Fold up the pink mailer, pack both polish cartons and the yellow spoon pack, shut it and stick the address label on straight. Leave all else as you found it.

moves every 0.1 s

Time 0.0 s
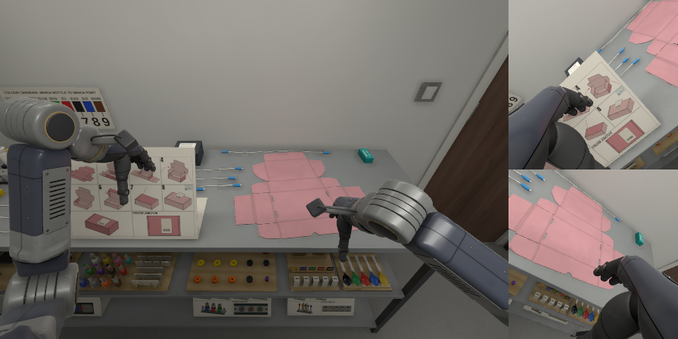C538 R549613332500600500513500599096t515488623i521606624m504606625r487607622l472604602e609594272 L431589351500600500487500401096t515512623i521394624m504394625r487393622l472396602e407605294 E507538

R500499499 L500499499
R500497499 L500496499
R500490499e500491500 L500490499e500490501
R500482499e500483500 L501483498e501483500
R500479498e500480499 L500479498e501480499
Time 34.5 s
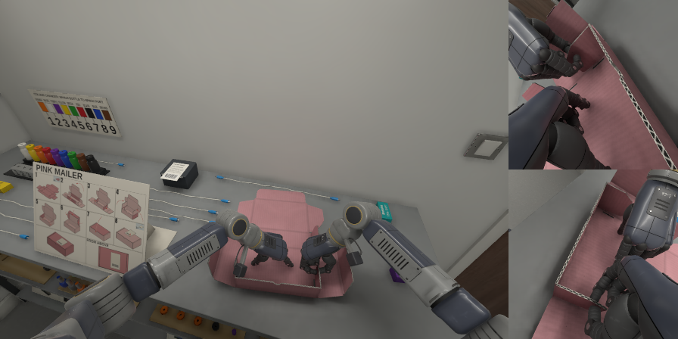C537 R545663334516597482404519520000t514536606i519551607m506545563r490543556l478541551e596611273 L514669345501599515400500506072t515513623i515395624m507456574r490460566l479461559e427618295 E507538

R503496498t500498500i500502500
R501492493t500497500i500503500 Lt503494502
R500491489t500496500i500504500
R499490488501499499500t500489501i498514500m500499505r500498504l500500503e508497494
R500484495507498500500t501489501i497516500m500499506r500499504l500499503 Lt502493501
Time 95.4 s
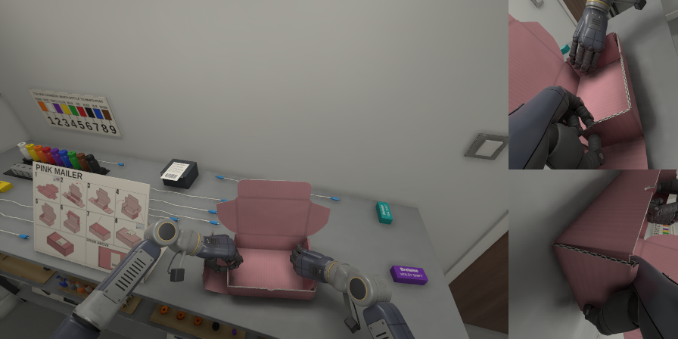C537 R542665346518564575402513513014t515541623i521572625m504569625r488567622l473569609e574637233 L482662337522597497405521476000t518464607i520448608m506457573r490460566l479461560e410626268 E507538

Lt500497498i500503498l500500499
R500500500502499501500t505526487i500484496m501490496r500501500 Lt501488492i502511492m500500498r500500497l500500498
R499498501500497504500t501509497i500495499m500496499 Lt503480486i504518485m500500497l501500497
R497496503499495507500t500499500i500501500m500501500l500501500 Lt503477484i505520484m500500497r500500497
R497495502498497507500t500499499i499502500m500503500r500502500l500503500 L501499499t503476483i505521483m500500497r500500497l501499497
R497494500498499506500t500499499i500504500m500504500r500503500l500504500 Lm500500497r500500497
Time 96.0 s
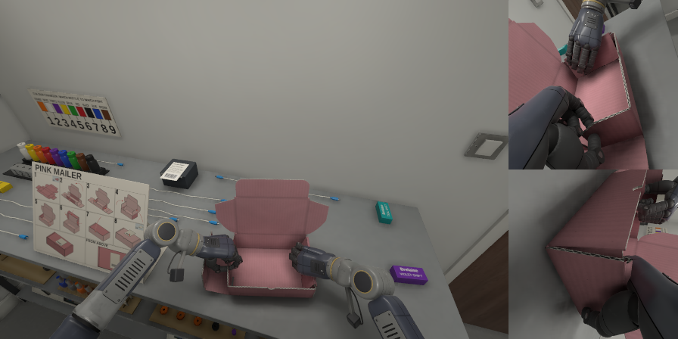C538 R540664347510567573401505509022t515536624i521575625m504571625r488569622l473571609e578635235 L481662337522598497405520476000t518463607i519449608m507456569r490460562l479460556e410625267 E507538

R498495499t500499499i500504500m500504500r500505500l500505500 L501502500499500499500m500500497r500500497l500500498
R498497498500499501500t500487500i500507500m500506500r500504500l500504500 L502504501497500499500m500500497r500500497l500500498
Rt501484500i500507500r500503500 L503507503494501499500
Rt501484500i500506500m500502500 L503509504494501499500m500500497r500499497l500499498
R501500500t500494500m500498500 L504509502496500499500
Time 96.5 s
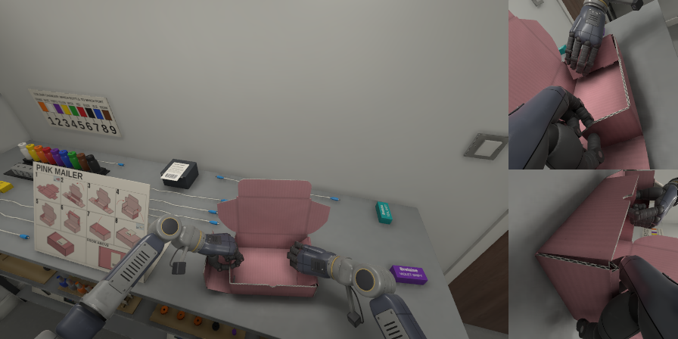C537 R540663347508568573400503508047t515518624i521585625m504577625r487574622l473576609e579635237 L483663339524597491405521476000t517463606i519449608m507456565r491459558l479460552e411624273 E507538

Rt500500501m500496500 L505508500
Ri501500501 L505508500m500499498r499499499l500499499
Ri501498500
Ri500496500m501500500
Ri500488500 Lr500498499l499499500
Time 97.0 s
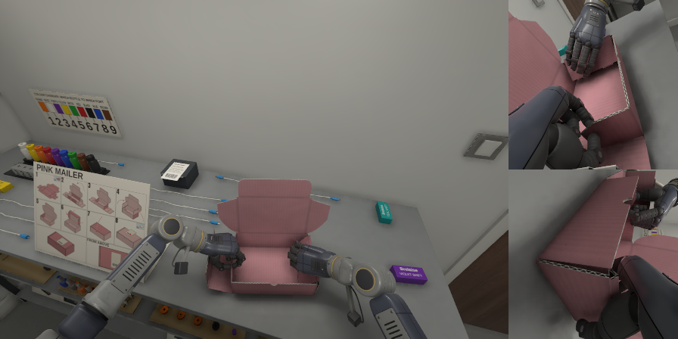C537 R540663347508568573400503508044t515520625i521583625m504575625r487574622l473576609e580635237 L484663339524597491405522476000t517463606i519449608m507455563r490458556l479459550e411625273 E507538

Rt501514497i499494500m500497499r500501500l500501500
Rt502527492i499490499m500493498
R501500501t502530490i499491498m500492498
Rt501513496i500494499m500497500
Rt500507499m500496501r500495500l500495500
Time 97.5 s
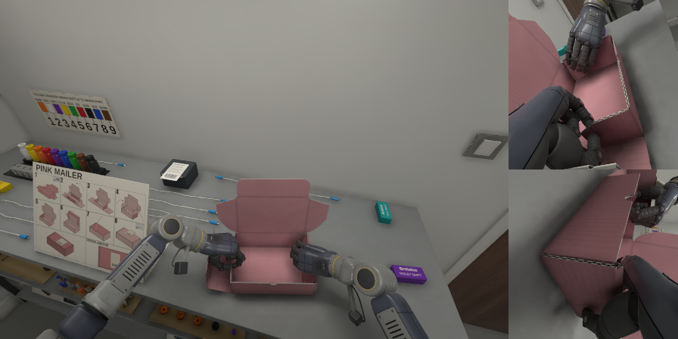C537 R541663348509568573400504509020t516535621i520572624m504569624r487575622l473576609e579634237 L484663339524597491405522476000t517463606i519449608m507455563r490457555l478458549e411625273 E507538

Rt500501501i501501501m500498501
R496499499t500499501i501503500m500499500
Rt500499500i500504500m500501500
Rt500499500i500504500
Rt500503499i500499500m500498500r500497500l500497500
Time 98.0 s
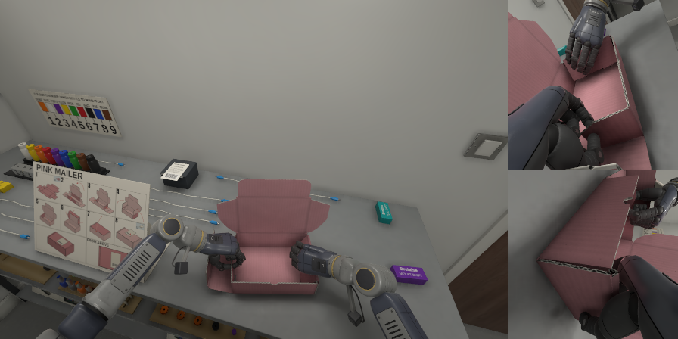C537 R540663348508568573400504508028t515529624i521576625m504568625r487570622l473571609e580635237 L484663339524597491405522476000t517463606i519449608m507455563r490457555l478458549e411625273 E507538

Rt500503500i500499501
Rt500502500l500498500
Rt500501500i500501500m500499500 L501508499495500500500
L501509499493500500500
L501511500492500501500
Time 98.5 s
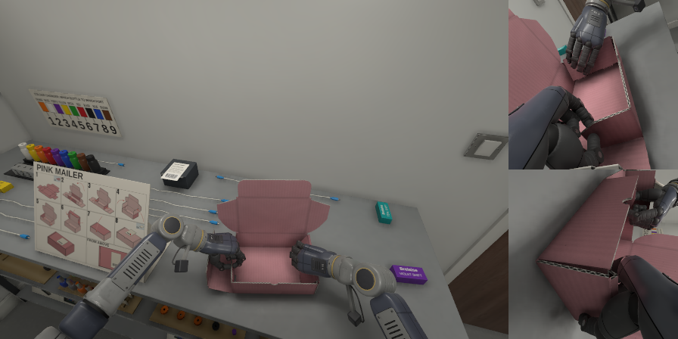C537 R540663348508568573400503508029t515527624i521575625m504567625r487567622l472569609e580635238 L484663339525596488405521476000t517463606i519449608m507455563r490457555l479458549e411624274 E507538

Ri500501500 L501512500492500501500
Rt500502500 L500512501493500501500
hold
L501512501
Rt500502500
Rt500504499
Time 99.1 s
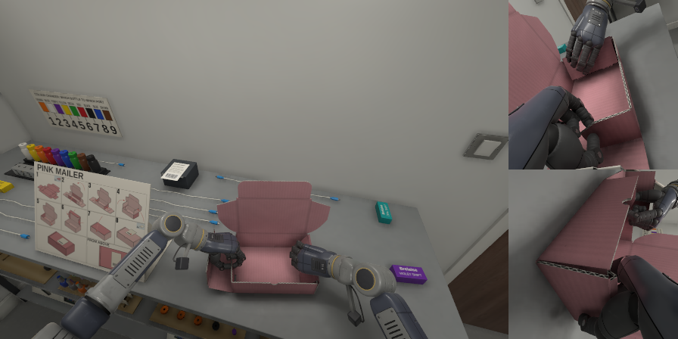C537 R540662348508568573400503508030t515527625i521576625m504568625r487567622l472569609e580635238 L484663339524596486405520475000t516463606i519449608m507455563r490457555l479459549e411624276 E507538

R502502502500498502500t501516496i500494500m500498500 Lt504478485i505520483
R505503503500495503500t502528490i499488498m500494498 L501510501t504479485
R505503503500496501500t504537483i499482496m500490497 Li505519484
R501503502501498498500t504530486m500490496 Lt504480486
R496503501502499497500t504525488i500490497m501489496r500497500l500497500
